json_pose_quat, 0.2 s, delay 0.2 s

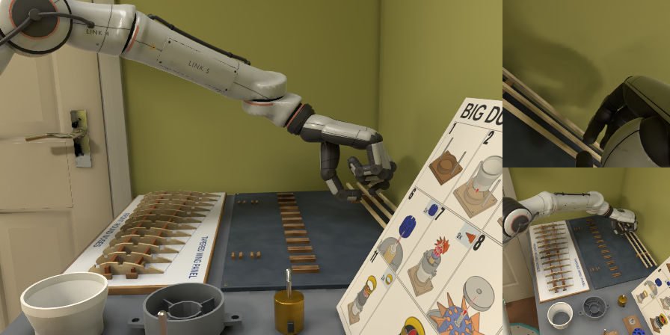R 886 179 46, 22 -21 -95, 94 -20 26, 2, tips 25 49 154, 26 84 156, 9 62 105, -14 57 94, -30 55 85. Base. Camera 535 -632 288, 15 97 -19, 99 -16 -3
{"arm": {"position": [0.886, 0.179, 0.046], "rotation": [0.155, 0.773, 0.615, 0.021], "gripper": 0.002, "thumb": [0.025, 0.049, 0.154], "index": [0.026, 0.084, 0.156], "middle": [0.009, 0.062, 0.105], "ring": [-0.014, 0.057, 0.094], "little": [-0.030, 0.055, 0.085]}, "base": [0.000, 0.000, 0.000]}

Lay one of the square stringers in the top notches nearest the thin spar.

{"arm": {"position": [0.894, 0.174, 0.035], "rotation": [0.159, 0.772, 0.615, 0.026], "thumb": [0.025, 0.050, 0.154], "middle": [0.009, 0.062, 0.106], "ring": [-0.014, 0.057, 0.093]}}
